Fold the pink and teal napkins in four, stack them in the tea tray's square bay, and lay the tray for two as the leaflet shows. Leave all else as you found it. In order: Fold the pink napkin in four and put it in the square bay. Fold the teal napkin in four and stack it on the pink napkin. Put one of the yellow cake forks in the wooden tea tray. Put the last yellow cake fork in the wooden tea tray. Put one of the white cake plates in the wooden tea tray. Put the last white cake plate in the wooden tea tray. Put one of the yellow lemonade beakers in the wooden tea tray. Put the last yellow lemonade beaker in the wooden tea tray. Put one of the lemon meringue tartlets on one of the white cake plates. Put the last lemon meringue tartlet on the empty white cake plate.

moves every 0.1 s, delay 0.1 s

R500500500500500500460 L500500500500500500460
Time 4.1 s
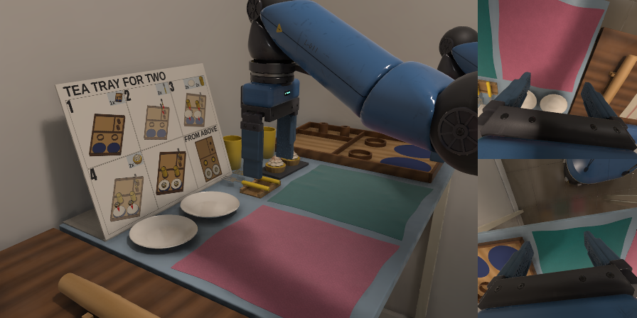C519 R612574470500600500446500416094e641538399 L512557406500600500446500416094e556524344

R489502495500493500460 L499505497500508500460
R471505486500483500460 L497514492500519500460
R460507481500475500460 L496520488500527500500
R456507480501470501465 L496520488500531500464
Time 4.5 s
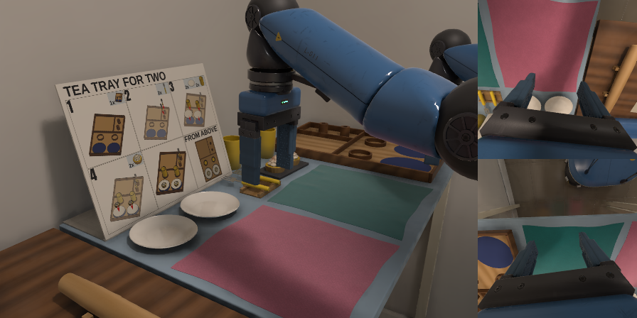C519 R606575468500600500456500410077e641538399 L512560404500600500435500424079e557525343

R455507480501468501500 L497518489500531500500
R455508479501468501500 L497517490500531500500
R453508479501468502500 L497517491500532500500
R452508479501467502500 L497517491500532500500
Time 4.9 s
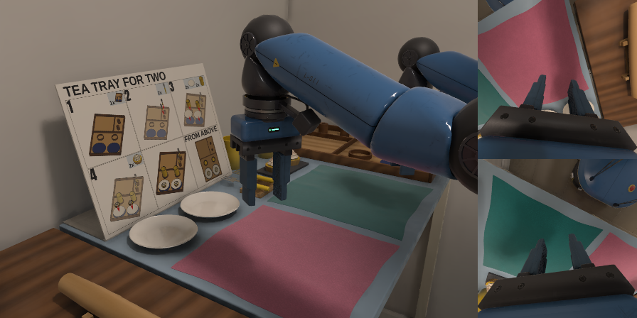C519 R584579458499600502508502400042e639538400 L510570399500600500405500468043e558527338

R451508478501467501500 L497517490500531500500
R450508477501468501500 L496517489500531500500
R448508476500468501500 L496517490501532500500
R446509476500468500500 L497518490501532500500
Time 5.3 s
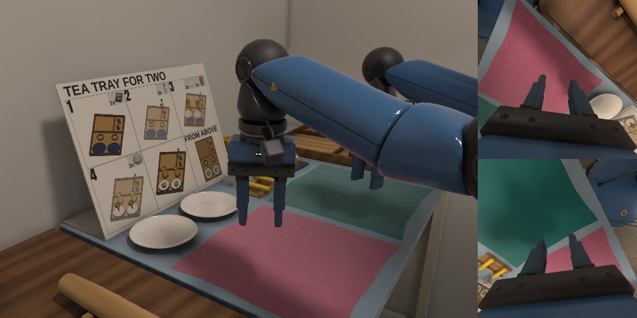C519 R563583448498600502554503416042e632537403 L508577394500600500401500516043e559529335

R449508477499472499500 L497519489500529501500
R454507478499479498500 L496521488500526501500
R468505485499488499500 L497516490500518500500
R486501494 L499507495
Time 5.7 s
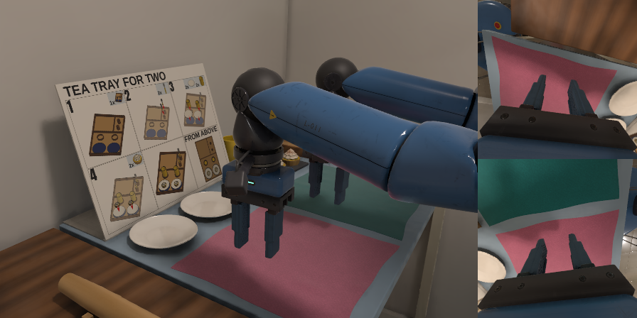C519 R542587438500600501581500442042e617533407 L507586389500600500416500555043e561530331

R498499499
hold
R501500500500500500500
hold
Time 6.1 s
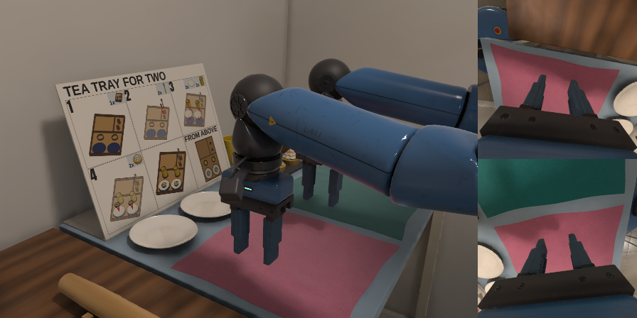C519 R540587437500600500582500443042e614532407 L507587389500600500418500557043e561531330

R499503500 L499503500
R500516500 L500516500
R501529499 L501529499
R502533499 L501533499
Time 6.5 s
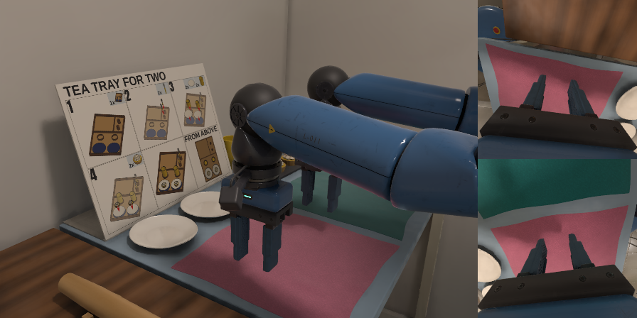C519 R540592437500600500582500443042e614532407 L507592389500600500418500557043e561531331

R501529500 L501529500
R501520500 L500519500
R500512500500500500492 L500511500500500500491
hold
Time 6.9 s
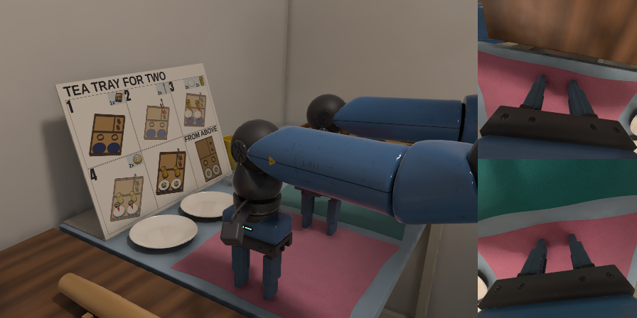C519 R541603437500600500582500443042e614532407 L507602389500600500418500557043e560530331

R501504499500499500490 L501503499500500500490
hold
R500504500500499500490 L500503500500499500500
R500504500500499500490 L500503500500499500490
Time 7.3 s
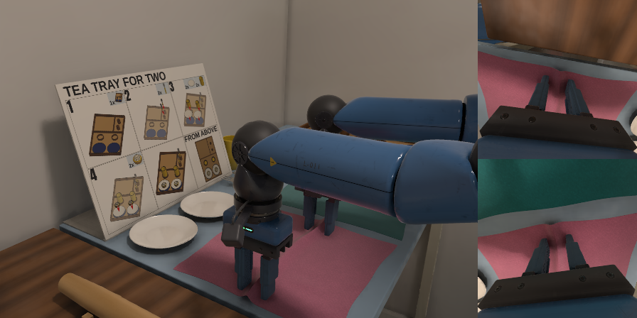C519 R541603437500600500583500444025e613532407 L507603389500600500418500557033e560530331

R500504500500500500490 L500503500500499500490
R500504500500500500490 L500503500500499500490
R500504500500499500496 L500503500500500500490
L500503500500500499496
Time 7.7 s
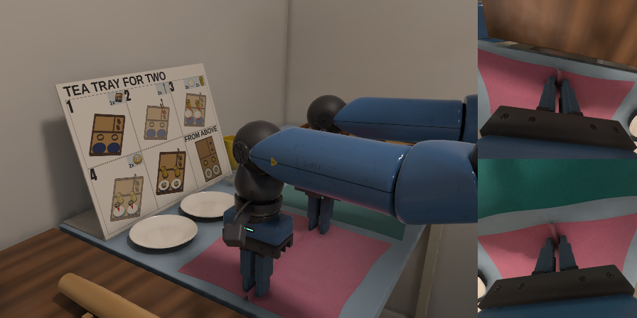C519 R540603437500600500583500444008e613532407 L507603389499600500417500555013e560530331

hold
hold
R500504500499500500495 L500503499500500500495
hold
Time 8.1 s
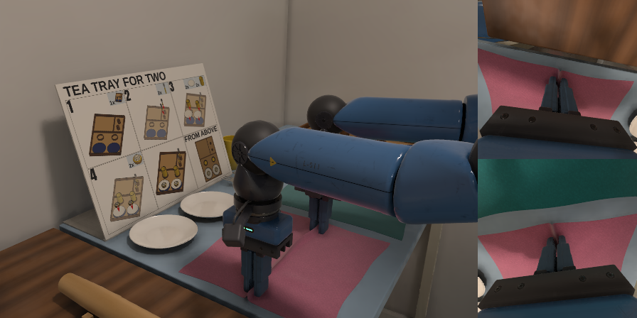C519 R540603437500600500583500445003e614532407 L507603389500600500417500555003e560530331

R501504500
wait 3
R501494500500500499500 L500494499
R501484501 L500483500
R497469502 L497469502
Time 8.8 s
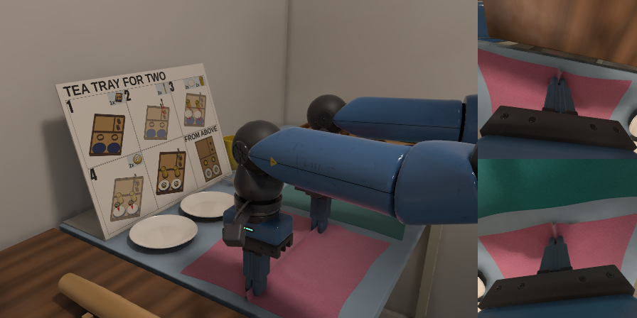C519 R541602437500600500583500445002e614532407 L507602389500600500417500555002e561531331

R494460504500500501500 L494460504
R487458509502500503500 L487458509502500503500
R479461514504501505500 L479461514503501505500
R472465519505501507500 L473466518504501507500
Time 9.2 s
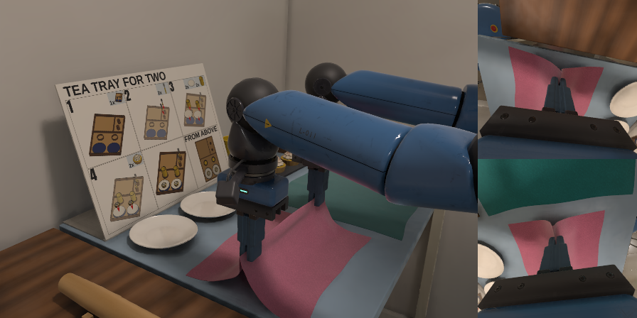C519 R537586439498600501583502445002e612532408 L504586391498600502417497555002e559530332

R469469522506501509500 L468469522506501509500
R467472523506501509500 L467472523507501510500
R468474522506501509500 L468473522506501509500
R472477519505500508500 L472477519505500508500
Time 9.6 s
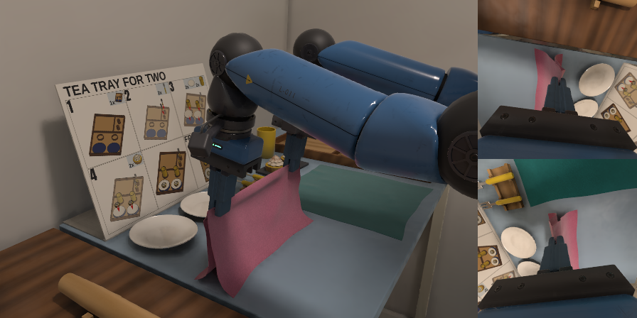C519 R526574447488599509582515444002e605528412 L492574399488599509418485556002e554526337

R479482515504500506500 L479482514504500506500
R488490509 L488490508
L496497502501500501500
hold
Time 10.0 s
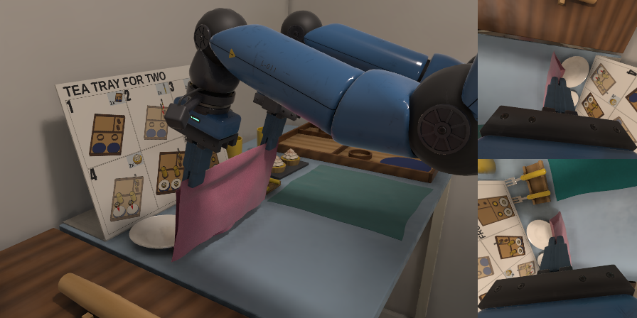C519 R515565455478596515579527445002e599524415 L481565407478596515421473555002e549522341

hold
hold
hold
hold
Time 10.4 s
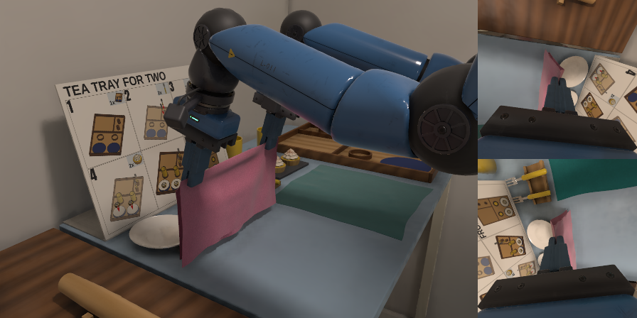C519 R515565455478596515579527445002e599524415 L481565407478596516421473555002e549522341

R507511495502500502500 L507511496501500502500
R515522490503501504500 L515522490502500504500
R522526485504500506500 L521527485504500506500
R524525483505500506500 L524526484505500506500
